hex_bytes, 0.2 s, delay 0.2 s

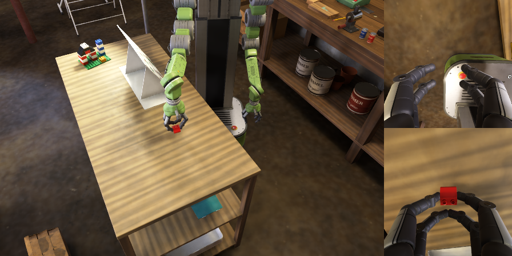R -95 1014 967, 0 100 0, -94 0 -34, 25, tips 19 -19 146, 18 22 146, -18 5 140, -18 -5 140. L 366 1423 1403, 0 100 0, -100 0 -5, 49, tips 18 33 146, 18 -33 146, -18 -33 146, -18 33 146. Base. Camera 1865, -1 73 68, 100 2 0

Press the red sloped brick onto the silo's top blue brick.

627A247538067FCBC1EC38008008008008008008008008008008008008008008008008008009AF800800800800800800800800800800800800800800800
